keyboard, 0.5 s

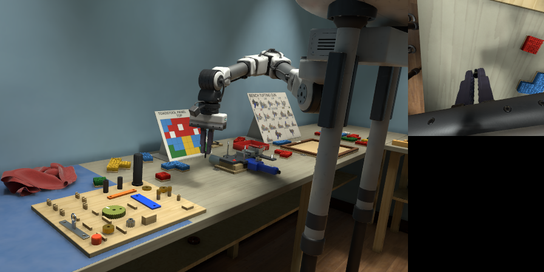R 25 265 1061, 0 100 -1, -95 0 32, 8. Base. Camera 397, 1 20 98, 100 -7 0

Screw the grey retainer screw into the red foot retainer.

> d54 r10 w102 q10 x8
